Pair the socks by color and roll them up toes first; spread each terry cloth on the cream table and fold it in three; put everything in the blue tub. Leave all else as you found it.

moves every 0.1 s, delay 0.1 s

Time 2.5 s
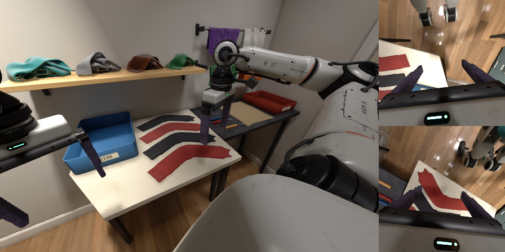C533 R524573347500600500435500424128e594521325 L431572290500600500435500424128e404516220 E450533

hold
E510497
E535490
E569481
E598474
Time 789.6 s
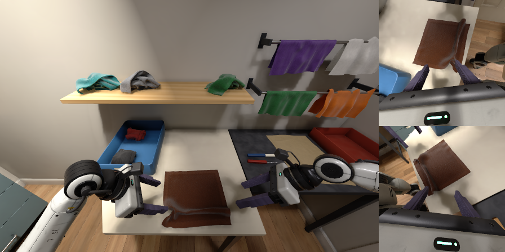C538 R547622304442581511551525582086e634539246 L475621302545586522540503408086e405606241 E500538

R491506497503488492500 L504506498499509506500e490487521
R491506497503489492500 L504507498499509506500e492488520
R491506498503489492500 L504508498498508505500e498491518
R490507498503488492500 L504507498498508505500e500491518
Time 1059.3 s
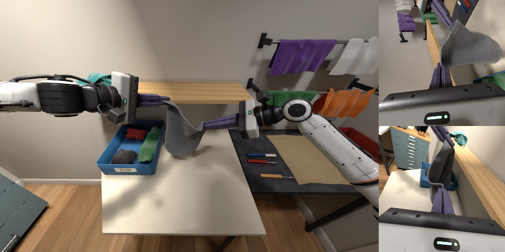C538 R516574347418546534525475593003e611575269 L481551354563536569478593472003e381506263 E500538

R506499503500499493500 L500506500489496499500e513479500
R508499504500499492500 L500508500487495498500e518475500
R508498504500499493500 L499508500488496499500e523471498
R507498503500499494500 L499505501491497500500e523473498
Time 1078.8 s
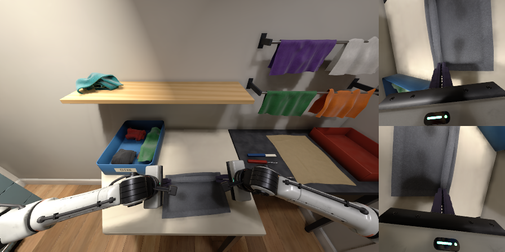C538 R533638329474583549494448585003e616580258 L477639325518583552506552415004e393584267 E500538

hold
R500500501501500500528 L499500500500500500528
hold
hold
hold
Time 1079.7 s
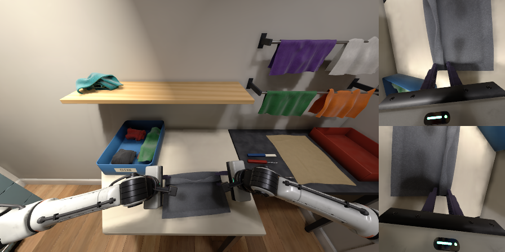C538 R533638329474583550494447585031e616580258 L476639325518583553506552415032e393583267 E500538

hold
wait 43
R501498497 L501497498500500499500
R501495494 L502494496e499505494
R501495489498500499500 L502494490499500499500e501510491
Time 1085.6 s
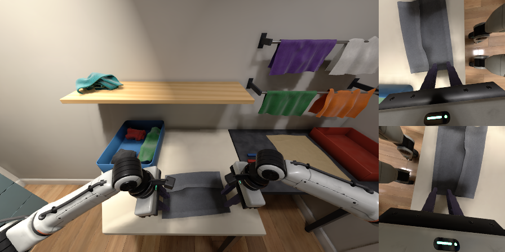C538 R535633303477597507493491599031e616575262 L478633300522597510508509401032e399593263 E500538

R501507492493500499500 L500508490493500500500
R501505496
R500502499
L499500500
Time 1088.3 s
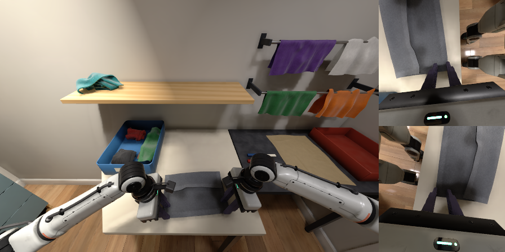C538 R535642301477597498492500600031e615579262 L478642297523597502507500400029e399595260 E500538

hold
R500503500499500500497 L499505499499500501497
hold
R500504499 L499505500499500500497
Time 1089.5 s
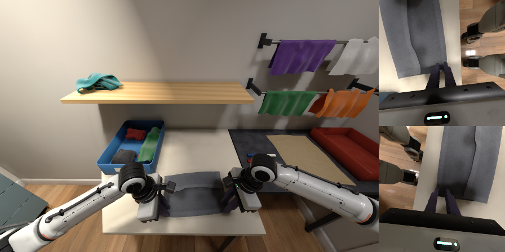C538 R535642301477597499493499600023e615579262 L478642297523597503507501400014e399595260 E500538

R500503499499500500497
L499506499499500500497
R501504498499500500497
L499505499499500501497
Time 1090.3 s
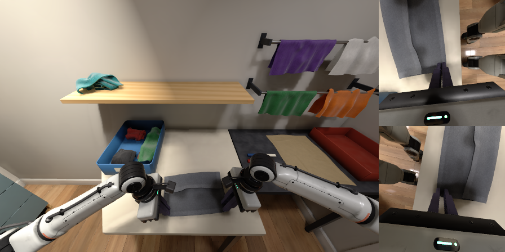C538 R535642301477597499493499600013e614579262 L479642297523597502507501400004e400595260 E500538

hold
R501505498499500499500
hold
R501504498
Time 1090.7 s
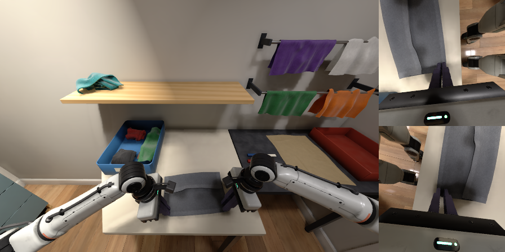C538 R535642301477597499492499600011e615579262 L479642297523597502507501400004e400595260 E500538

hold
R501505498499500500497
hold
R501504498499500499508
hold
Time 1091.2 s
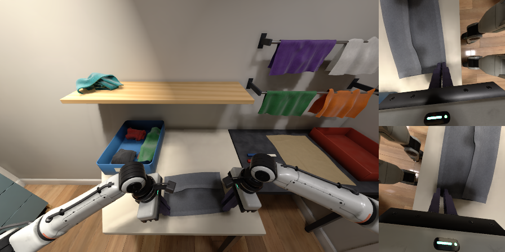C538 R535642301477597499492499600011e615579262 L478642297523597502507501400004e400595260 E500538

R501505499499500499497
R501505499499500500497
hold
hold
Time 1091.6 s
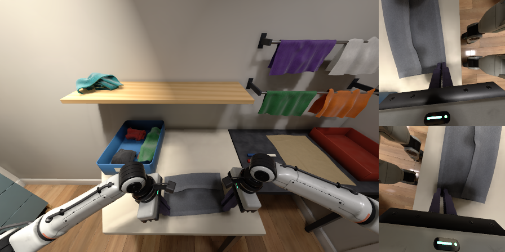C538 R535642301477597499492499600010e615579262 L478642297523597502507501400004e400595260 E500538

R501504499499500499508
R501504499499500499497
R501504499499500500497
hold
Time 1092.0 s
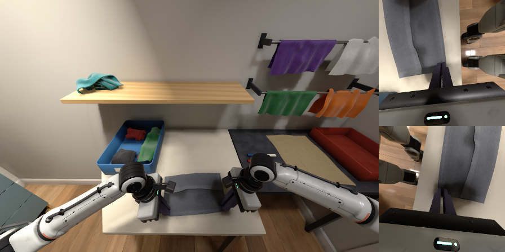C538 R535642301477597498492500600008e614579262 L479642297523597502507501400004e400595260 E500538

hold
R501504499500500499500 L499505499499500500497
hold
hold
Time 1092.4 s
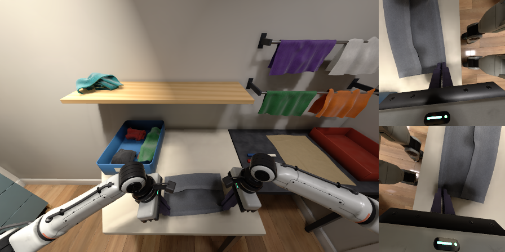C538 R535642301477597499492500600004e615579262 L478642297523597502507501400004e399595260 E500538

R501504499499500500497 L499505499499500501504
L499505499499500501504
hold
R501504499499500499504
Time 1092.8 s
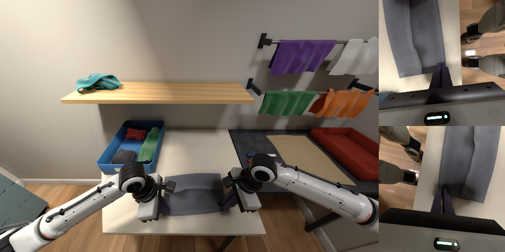C538 R535642301477597499492500600004e615579262 L478642297523597502507501400004e400595260 E500538

hold
hold
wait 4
R501500499 L499500500498499500500
R501496500497500499500 L499496500497499500500
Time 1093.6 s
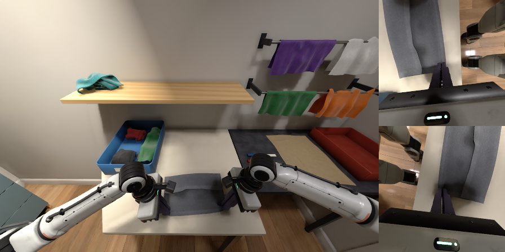C538 R535642301477597499493500600004e614579262 L479642297523597502507501400004e400595260 E500538

R500490502495500499500 L499490502495500500500
R500485505494500499500 L499485505494500500500
R500484507492500499500 L499485507492500500500
R500485509491500499500 L499486509490500500500
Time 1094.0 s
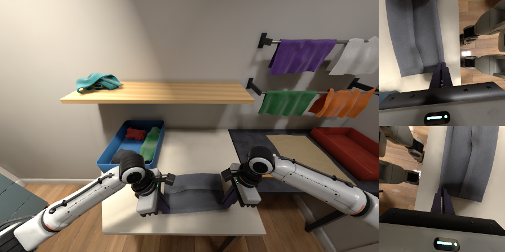C538 R535638302478597493493506600004e613578266 L478638298523597496507494400003e401594263 E500538

R499488511490500499500 L498487511490500500500
R499490512490500499500 L498489512490500500500
R499492513490500499500 L499492513490500500500e507488518
R499493514490500499500 L499494514490500499500e504483520
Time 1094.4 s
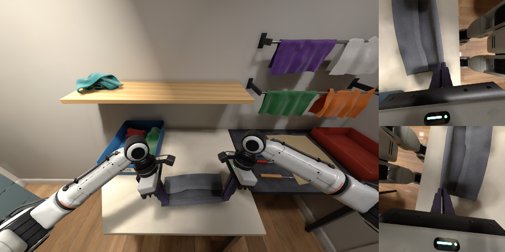C538 R535632306479595478493521598004e606576273 L478632302524595481507479403003e406591271 E500538

R499495515490500499500 L498495515490500499500e504481520
R499496516490500499500 L499496516490500499500e506482519
R499498516491500499500e479489519 L499498516491500499500e507482519
R499501516491500499500e480486519 L499500516491500500500e509483517
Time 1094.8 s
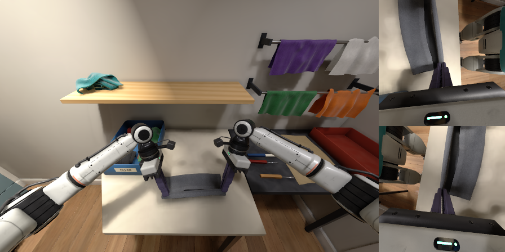C538 R534629313480591463493536593004e597575282 L477630309525591466507463407003e409583280 E500538

R499503516491500499500e476489518 L498503516491500500500e512484516
R499504516492500499500 L498505516492500499500e515486515
R499506515492500499500 L499506515493499499500e517489513
R500508514493500499500 L499507514493499500500
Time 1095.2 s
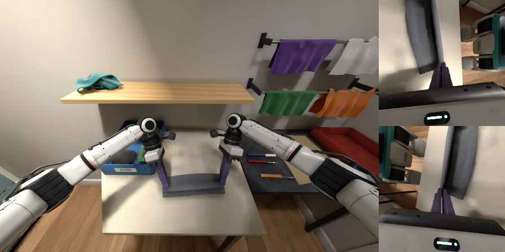C538 R534630320481585451493549587004e587570290 L477631316526585454506451413003e414576287 E500538

R500509514495500499500 L498509513494500500500
R500511513496500499500 L498511512496500500500
R500510510497500499500 L499510510497500500500
R500508506498500499500 L499508507
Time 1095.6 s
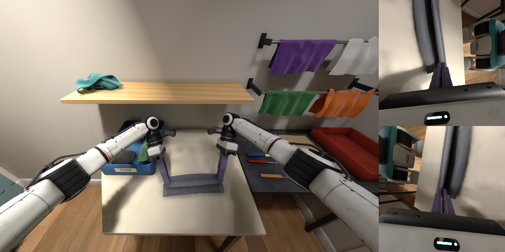C538 R533634326481580443493557582004e571567295 L476634322527580446506442418003e424573292 E500538

R501504503 L499505503499500501500
R501502501
hold
hold
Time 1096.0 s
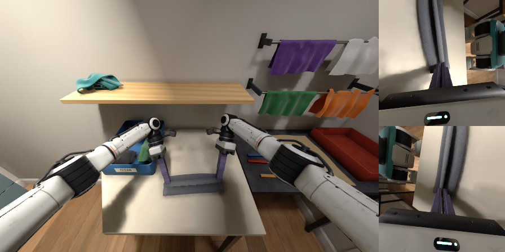C538 R533636328482579441494559581004e563565297 L476637324527579444507441420003e429572293 E500538

R500500500499500500525 L500500500500500500526
hold
hold
hold
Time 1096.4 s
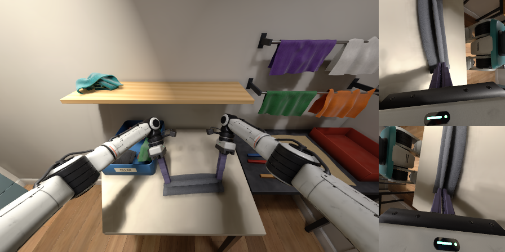C538 R533637328482578441494559580004e562565297 L476637324527579444507441420009e428572293 E500538

hold
L500500500
hold
hold
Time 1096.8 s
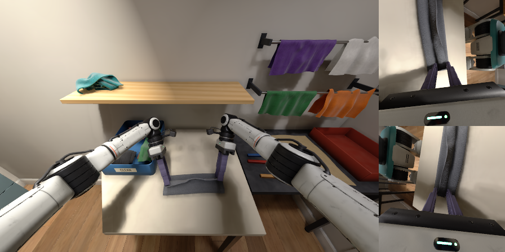C538 R533636328482578441494559580029e561565297 L476637324527579444507441420029e428572293 E500538

hold
R500498503502500500500 L500497503502501500500
R499495507505500500500 L500494507504501500500
R499495513510500500500 L499494514509500500500
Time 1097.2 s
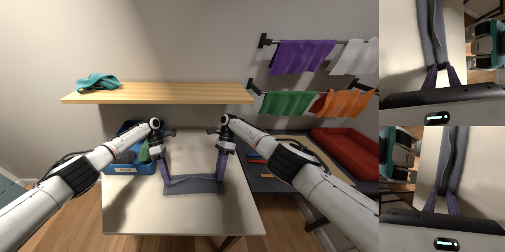C538 R533636328482579442494558581029e563565297 L476636324526579445506442419029e428572293 E500538

R499495519513501501500 L498495519514500501500
R499493519515501502500 L498494519515500501500
R498490516516500502500 L499491516515500501500
R499488511516500501500 L500488512516500501500
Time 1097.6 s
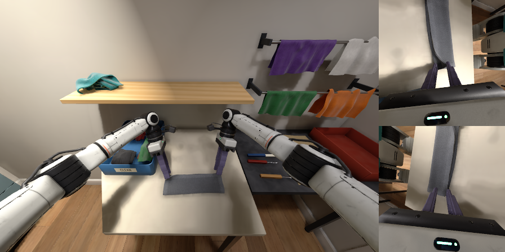C538 R533633335481588457494542590029e575565295 L476633331525588460506457410029e422571292 E500538

R499486509515500501500 L500486508516500501500
R499485505513500502500 L499485504513500501500
R499485500511500502500 L500485501511500501500
R500485495511500501500e526497489 L501485496511500500500
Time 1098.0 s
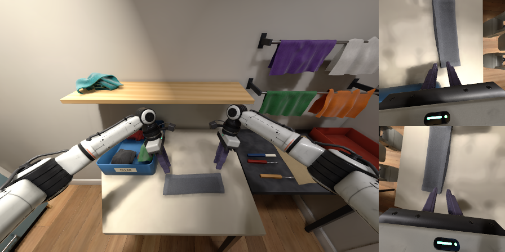C538 R533627340479596479493520598029e588565291 L475627335524595482507479402029e413570289 E500538

R501485491510500501500e525496489 L501485491510500500500
R500487490507499501500 L500487489507500501500
R500491491505499501500 L501491491505500500500
L500496496
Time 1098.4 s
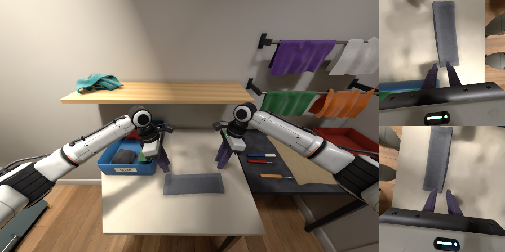C538 R533621336478597493493505600029e598564286 L476621332523597496507495400029e405570286 E500538

R500499499 L500499499500500500500
R500500500500500500500
R500500500
hold
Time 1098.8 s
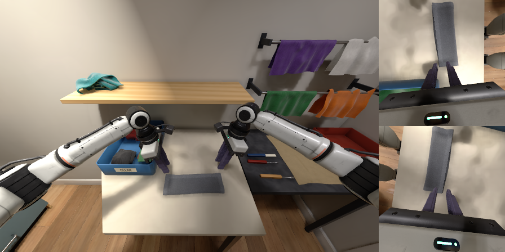C538 R533620335478597496493503600029e600564285 L476620331523597498507497400029e404570285 E500538

R500500499 L500500500501500500525
R503499499 L501498500503502499500
R506499499501500501500 L502496499506504497500e491498496
R509498499503500502500 L503493500510507496500
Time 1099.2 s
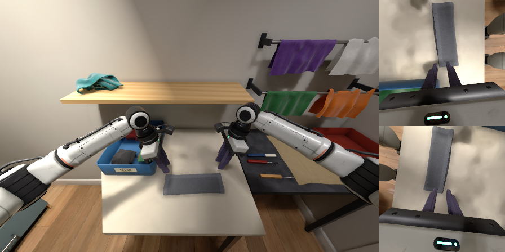C538 R533620335478597496493503600029e601564285 L476620331523597500506499400029e403570285 E500538

R511497498504500502500 L504491500512509495500
R512496497504500503500 L505491500513509495500
R513496497504500503500 L505491500513509494500
R514497497504500503500 L506490500514510494500
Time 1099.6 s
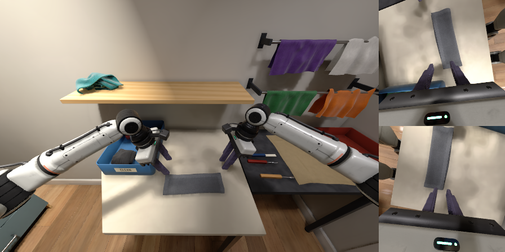C538 R538618334475597501493497600029e607564280 L478616331531594513494516401054e397570281 E500538

R514497497504500503500 L506490500514510495500
R513496497504500503500 L507489500513509495500
R513496497504499503500 L507489500513509495500
R513496497505499504500 L507490500514510496500
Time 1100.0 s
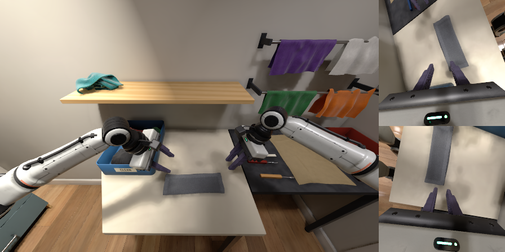C538 R544617333470595508493490599029e614564273 L480611331541587527482537409054e390571274 E500538

R513496496505500504500 L507491500514510496500
R513496496505500503500 L508490500514510496500
R513496496505500503500 L508490499514510497500
R512495496505500504500 L508491500514510497500
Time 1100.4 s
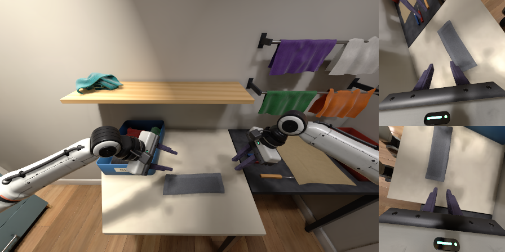C538 R550615331465593515493482598029e622563265 L484607331551577538472557423054e386572269 E500538

R511495495505500504500 L508491500514509497500
R510496496505500504500 L508492499514509498500e493498491
R510496496505500504500 L508492500514510499500
R510496495505500504500 L509492500514510499500
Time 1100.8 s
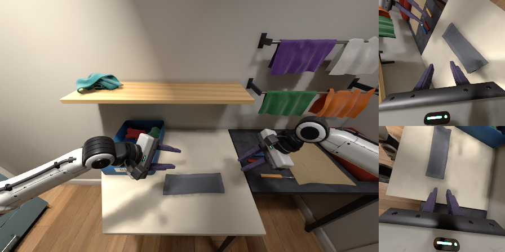C538 R555613329460589522495473596029e628560255 L487603331560566545465573442054e382572264 E500538

R508496496506500504500 L509494500514510499500
R507496496506499504500 L509494500514509500500
R507495495505499504500 L509494500514509500500
R506495495505500504500 L509494499515509501500
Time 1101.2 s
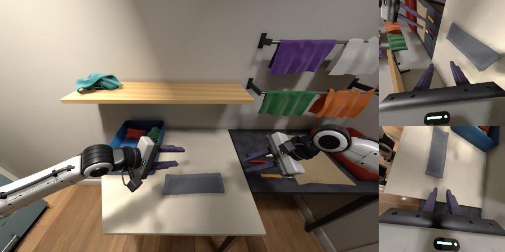C538 R559611327455584530496465593029e633556246 L491600331568555549458584465054e380573261 E500538

R505496495505500504500 L509494499515509501500
R505496495505500504500 L509494499515509501500
R505496495505500504500 L509495500515508502500
R505496495505500504500 L509496499515508503500
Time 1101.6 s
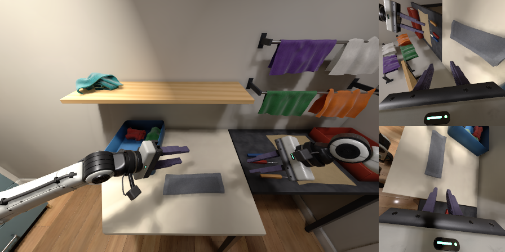C538 R561609325450578536498457590029e636550238 L495597330574544550454588491054e380573260 E500538

R505496495505500503500 L509496498515508502500
R504497496505500503500 L509495499515508502500
R503497495505499503500 L509496499515507503500
R503496495505499504500 L509495499515507503500
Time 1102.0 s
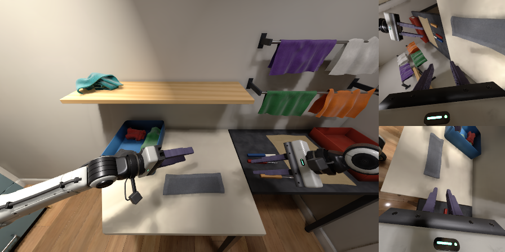C538 R563607323446573542501450587029e637544231 L499595330579535550451585518054e380574260 E500538

R504496495505500504500 L508497499515507504500
R504496496504500503500 L508496499515507504500
R503497496504500503500 L508497499515507504500
R502497496504500503500 L508497499516507504500
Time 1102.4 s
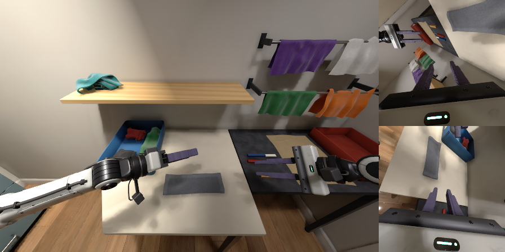C538 R565605321442566547503444583029e638537226 L503593329583528549450575542054e381573261 E500538

R502497496504500503500 L508497499516507504500
R502497496505500503500 L508498499515506504500
R503497496505500503500 L507498499515506504500
R503497496504499503500 L507498498515506504500
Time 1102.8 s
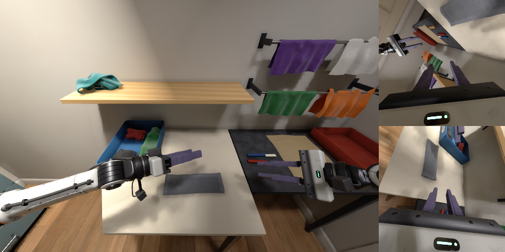C538 R566604319439560551506439579029e637533223 L507592329586522546451559564054e382572264 E500538

R502498496504499503500 L507498499515506505500
R501498497504500503500 L507499499516506505500
R501498497504500503500 L506499499516506504500
R501498496504500502500 L506499499515506504500
